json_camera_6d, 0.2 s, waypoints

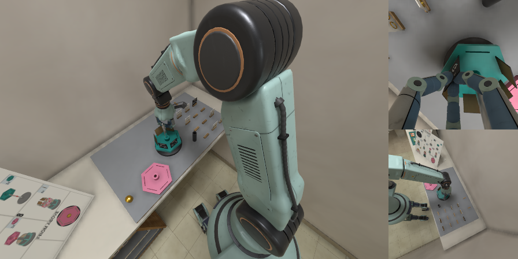R -132 -23 667, -1 54 84, -20 82 -54, 1, tips 0 -9 146, 7 4 146, -7 4 146. Base. Camera 1498, 0 -59 -81
{"arm": {"position": [-0.132, -0.023, 0.667], "rotation": [0.981, 0.171, -0.095, -0.195, 0.822, -0.535], "gripper": 0.001, "thumb": [0.000, -0.009, 0.146], "index": [0.007, 0.004, 0.146], "middle": [-0.007, 0.004, 0.146]}, "base": [0.000, 0.000, 0.000]}

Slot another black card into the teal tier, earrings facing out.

{"arm": {"position": [-0.132, -0.020, 0.672], "rotation": [0.981, 0.171, -0.096, -0.195, 0.822, -0.535], "gripper": 0.000, "thumb": [0.000, -0.002, 0.142], "index": [0.004, -0.002, 0.143], "middle": [-0.004, -0.001, 0.143]}, "base": [0.000, 0.000, 0.000]}
